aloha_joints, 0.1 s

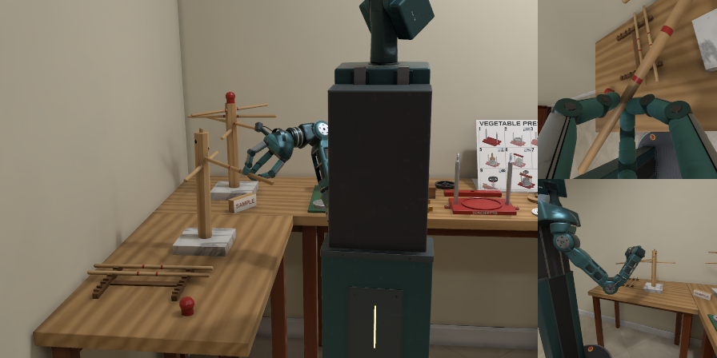R joints -31 33 112 99 -95 138, 278 380 291, -44 64 -63, 50 -41 -76, 6, tips 0 -18 153, 6 4 147, -7 4 149. Torso joints 618. Base. Camera -1475 -69 778, 94 21 -27, 21 -98 -3
[-0.545, 0.582, 1.963, 1.722, -1.664, 2.413, 0.04, 0.000, -0.018, 0.153, 0.006, 0.004, 0.147, -0.007, 0.004, 0.149, 0.618, 0.000, 0.000, 0.000]

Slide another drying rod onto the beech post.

[-0.548, 0.588, 1.948, 1.719, -1.664, 2.403, 0.00, 0.000, 0.000, 0.144, -0.003, -0.001, 0.141, 0.005, -0.003, 0.141, 0.618, 0.000, 0.000, 0.000]
